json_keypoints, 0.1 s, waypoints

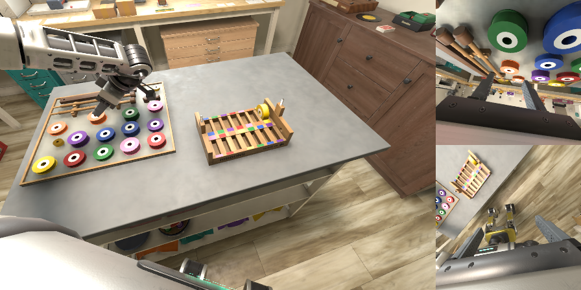R 303 -160 474, 0 0 -100, 0 -100 0, 110. L 439 479 69, -16 73 -67, -98 -21 0, 60. Base. Head 16 52. Camera 113 20 430, 59 17 -79, 27 -96 0
{"right": {"points": [302.9, -159.5, 593.8, 302.8, -94.5, 473.7, 302.8, -224.5, 473.8]}, "left": {"points": [457.5, 391.8, 148.5, 399.5, 470.8, 68.5, 477.6, 487.8, 68.6]}, "base": [0.0, 0.0, 0.000], "head": [0.279, 0.906]}

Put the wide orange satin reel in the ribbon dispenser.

{"right": {"points": [302.8, -159.1, 594.2, 302.8, -94.1, 474.2, 302.8, -224.1, 474.2]}, "left": {"points": [433.1, 402.1, 154.3, 390.5, 489.6, 73.6, 470.4, 492.1, 73.7]}, "base": [1.1, -0.3, 0.001], "head": [0.277, 0.903]}
